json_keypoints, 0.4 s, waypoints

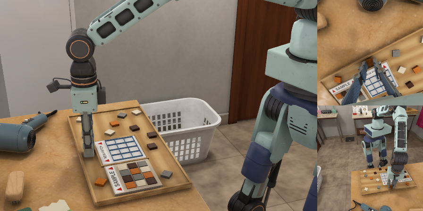R 623 -240 37, 0 0 -100, -53 -84 0, 23. Base. Camera 1099 660 653, -55 -70 -44, -79 62 0
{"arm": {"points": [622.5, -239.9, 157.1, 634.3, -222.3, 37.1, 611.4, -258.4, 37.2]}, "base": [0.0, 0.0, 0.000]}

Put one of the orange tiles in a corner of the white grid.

{"arm": {"points": [618.2, -234.1, 173.2, 629.1, -217.3, 53.1, 608.1, -251.7, 53.2]}}
